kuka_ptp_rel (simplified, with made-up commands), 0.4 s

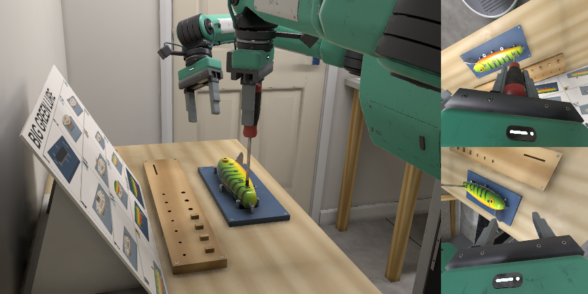R joints 102 66 -97 116 -64 68 -164, 514 -240 112, 0 50 -86, 50 -75 -44, 70. L joints 106 24 -88 108 107 -93 -129, 489 19 177, 0 0 -100, 57 82 0, 29. Torso joints 570. Base. Camera 747 725 387, -26 -90 -34, -96 27 3

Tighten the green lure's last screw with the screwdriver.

R: PTP_REL {A1 0.02, A2 0.05, A3 0.01, A4 0.07, A5 -0.01, A6 0.00, A7 0.02}
L: PTP_REL {A1 3.21, A2 0.04, A3 -2.63, A4 -0.19, A5 2.07, A6 1.91, A7 28.81}
L: GRIP(18.7)
